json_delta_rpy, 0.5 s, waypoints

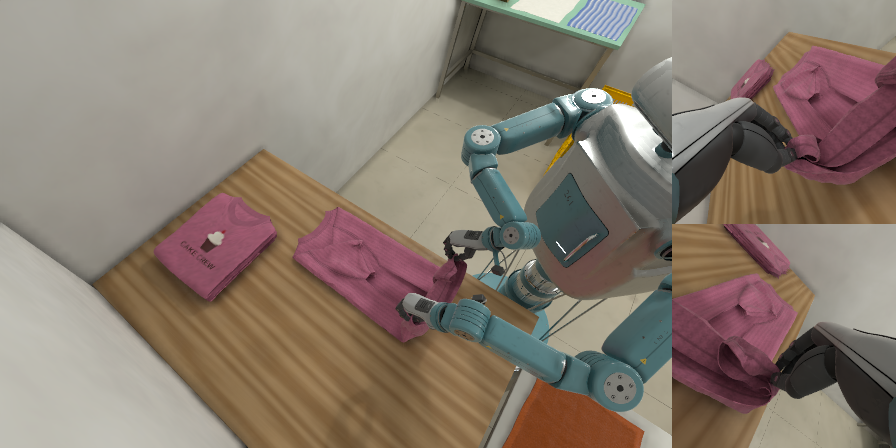R 426 20 961, 0 1 -100, 72 -69 0, 1, tips 16 40 122, 20 56 124, 4 56 124. L 589 183 959, 0 0 -100, -72 69 0, 0, tips 17 -40 123, 22 -55 125, 4 -55 124. Base. Camera 825 472 1864, -6 -55 -83, -99 11 0

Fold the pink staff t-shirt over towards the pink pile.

{"right": {"position": {"x": 0.2, "y": -0.4, "z": 0.3}, "rotation": {"roll": 0.0, "pitch": 0.1, "yaw": 0.0}, "grip": 0.00, "thumb": {"thumb_x": 0.2, "thumb_y": 9.7, "thumb_z": -3.4}, "index": {"index_x": -0.3, "index_y": -8.0, "index_z": -3.1}, "middle": {"middle_x": 0.3, "middle_y": -3.5, "middle_z": -1.5}}, "left": {"position": {"x": 0.8, "y": -0.8, "z": -0.2}, "rotation": {"roll": 0.1, "pitch": 0.0, "yaw": 0.0}, "thumb": {"thumb_x": 0.4, "thumb_y": -12.9, "thumb_z": -5.1}, "index": {"index_x": -1.1, "index_y": 9.8, "index_z": -4.1}, "middle": {"middle_x": 0.1, "middle_y": 2.3, "middle_z": -1.0}}, "base": {"forward": 105.0, "left": -101.8, "turn_left": 0.0}}
